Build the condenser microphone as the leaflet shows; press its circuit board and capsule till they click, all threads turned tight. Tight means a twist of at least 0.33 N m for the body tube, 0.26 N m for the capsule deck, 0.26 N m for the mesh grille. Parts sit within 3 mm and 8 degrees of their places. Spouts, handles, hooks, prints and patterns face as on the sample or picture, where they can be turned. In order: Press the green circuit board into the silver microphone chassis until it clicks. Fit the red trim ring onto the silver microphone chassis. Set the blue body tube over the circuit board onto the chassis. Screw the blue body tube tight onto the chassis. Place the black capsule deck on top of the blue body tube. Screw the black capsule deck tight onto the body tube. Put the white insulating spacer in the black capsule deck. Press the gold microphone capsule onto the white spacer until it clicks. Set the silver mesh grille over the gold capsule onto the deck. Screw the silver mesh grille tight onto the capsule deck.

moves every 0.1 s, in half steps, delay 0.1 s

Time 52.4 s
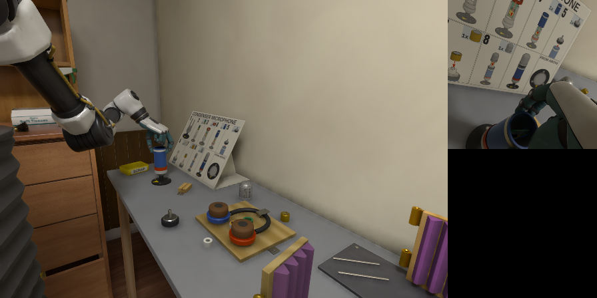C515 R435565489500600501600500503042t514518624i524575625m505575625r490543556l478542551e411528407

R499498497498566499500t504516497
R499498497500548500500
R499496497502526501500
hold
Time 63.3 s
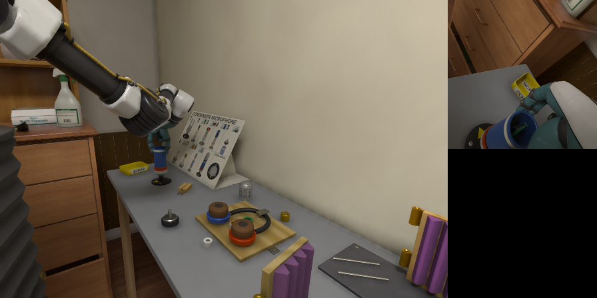C515 R435565489500600500408500539046t515516625i523577626m506576626r490540566l478539559e449517404

R499496497501566498500t501501500i500499500m500499500
R499496497500582500500t501508499i500498500m500496499r500500499
R499496497502590501500t501514498i499494499m500493498r500500497l501500497
R498496496502590501500t501517497i499491498m500491497
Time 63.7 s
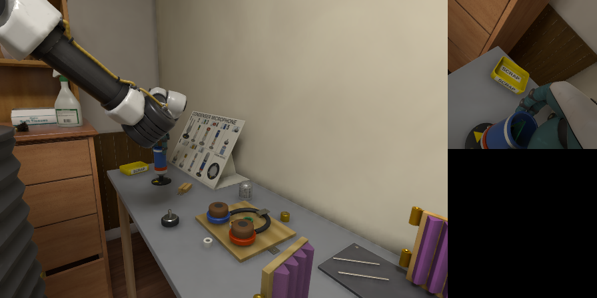C515 R435565489500600499436501577044t515517625i524576626m506576626r490540566l478539559e454521393

R497496498500594500500t501515497r500500497
R497496498500598500500t502515497i499490498m500490497r500500497l501501498
R498496499501604498500l501501498
R498494499501608498500r499500497l500500498
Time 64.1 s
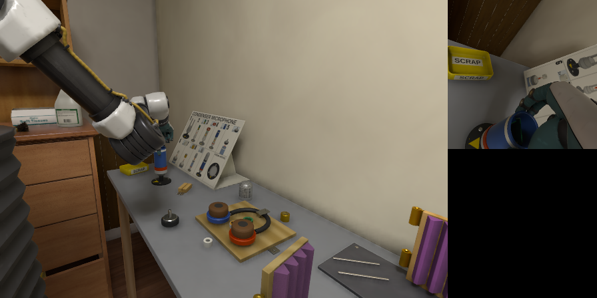C515 R435565489500600500488500599042t514518624i524575625m507575625r491540562l479539556e450529386

R497494498500610500500r499500497l500500498
R497494498500610500500
R498494499498610499500r500501497l500501498
R497494498498610499500
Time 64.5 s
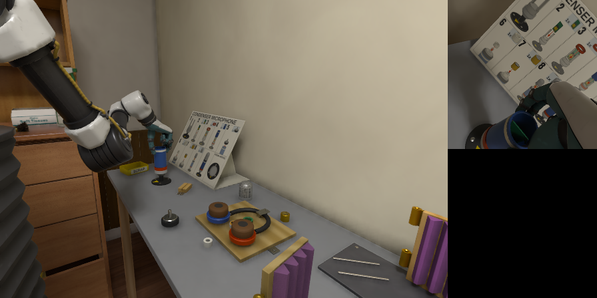C515 R435565489499600500560500580042t515518624i524575625m507575625r490540559l479540553e430537390

R497494498498610499500
R497494498498608499500t502517497m499491498r500501499l500501499
R497494498498606499500
R497494498498600499500
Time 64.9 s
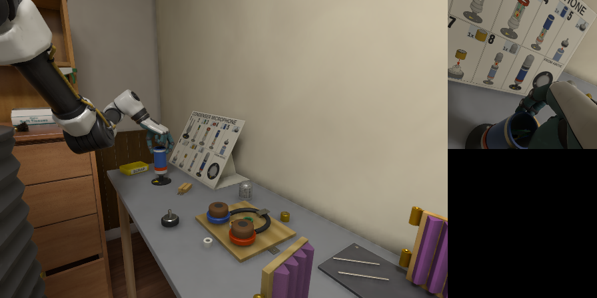C515 R435565489500600501600500508042t514517624i524575625m506574625r490541557l478541552e413530404

R497494498498584499500r500501499
R497494498500564500500
R498494496499540502500
R498492496499520502500
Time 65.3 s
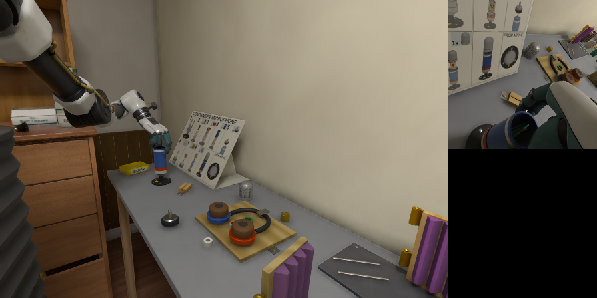C515 R435565489501600501590500457042t513518624i524575625m506574626r490542556l478542551e407517418

Rt504516498r499501500
hold
hold
R497494498500498500500t502509499i499495500m500495499
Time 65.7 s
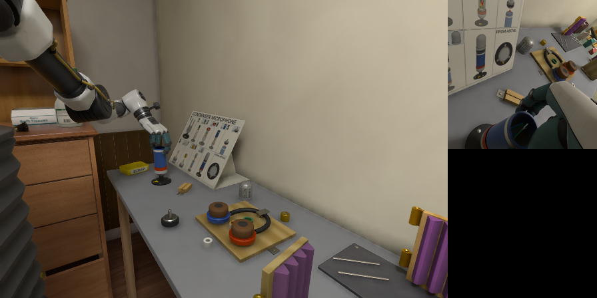C515 R435565489500600500588500452042t514517624i524575625m506574626r490543556l478542551e406513420

R497496498500492500500t500501500i500499500m500499500
R497496498500474500500t499498500i500502500m500502500r501500500
R497496498500456500500t499496500i500503500m500504500
R499496497500432500500t499495500i500504500m500504500
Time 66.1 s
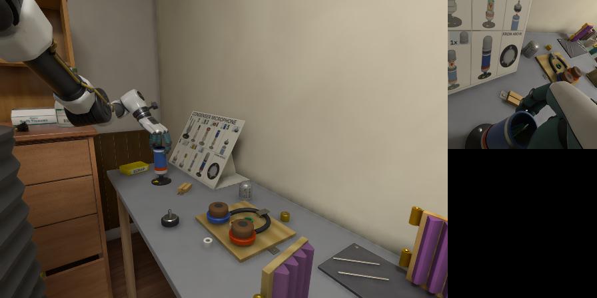C515 R435565489500600500593500463046t515516625i524577625m506577626r490543556l478542551e407516418

R499498497500414500500t500497500
R501498496500398500500m500502500r500499501l500500501
R499496494500392500500r500498504l501498503
R499496497500390500500l500499503
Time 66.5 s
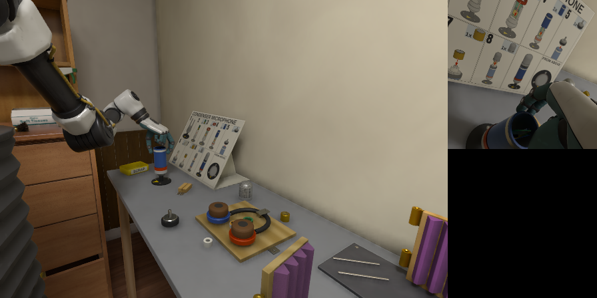C515 R435565489500600500597500524053t514513625i524580626m506580626r491542557l478542552e413530405

R499496497500390500500t501500500m501500499r500497504l500498505
R498496499500390500500r499499505l500499504
R498496499500388500500l500500503
R498496499500390500500r500501503l501500502
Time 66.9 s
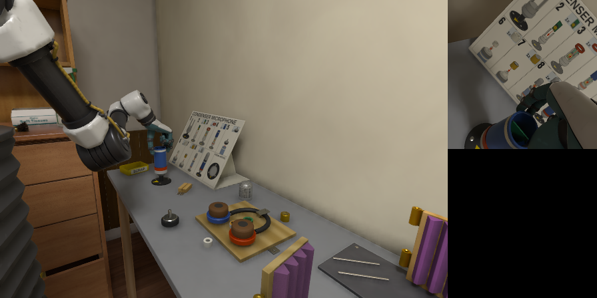C515 R435565489500600499561500579053t515513625i524580626m506580625r490539562l478539557e428536391

R499496497502390501500r500500502
R498496499501396503500r500500502
R498496499499402502500l500500501
R498496499499406502500
